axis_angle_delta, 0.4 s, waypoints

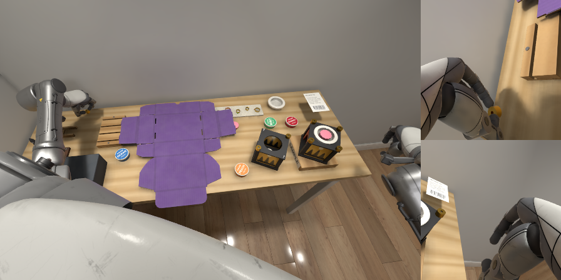R 625 -334 994, 30 -6 -95, 95 0 31, 14, tips 16 29 122, 18 72 124, 7 47 80, -11 43 71. L 444 787 848, 10 33 -94, -97 25 -1, 4, tips 17 -36 122, 19 -64 123, 7 -48 70, -11 -45 62. Base. Head 24 56. Camera 119 31 1510, 51 22 -83, 40 -92 0

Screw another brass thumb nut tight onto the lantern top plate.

right position: 0.0 0.0 0.0; rotation: 0.99 0.05 0.10 0.1; gripper: 1.4; thumb: 0.0 0.0 0.0; index: 0.0 0.0 0.0; middle: 0.0 0.0 0.0; ring: 0.0 0.0 0.0
left position: 2.4 -9.5 2.6; rotation: -0.20 -0.27 -0.94 8.3; gripper: 0.0; thumb: 0.0 -0.8 -0.3; index: 0.1 0.7 -0.3; middle: 0.0 -0.1 -0.1; ring: 0.0 -0.1 -0.2
head: -0.1 0.0
